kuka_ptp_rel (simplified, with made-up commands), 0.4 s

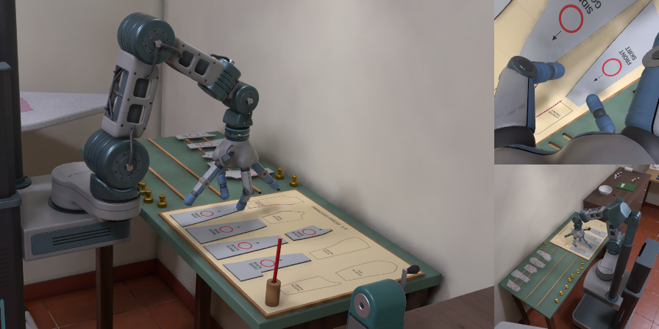R joints 82 -85 7 122 0 52 -88, 394 -148 47, -1 0 -100, -2 100 0, 51, tips 0 -36 157, 124 0 138, 0 34 157, -124 0 138. Torso joints 501. Base. Camera -473 -1566 770, 50 79 -35, 86 -51 7

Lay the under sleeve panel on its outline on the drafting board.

PTP_REL {A1 -11.07, A2 -3.80, A3 2.16, A4 -2.73, A5 0.30, A6 0.23, A7 14.74}
GRIP(51.3)
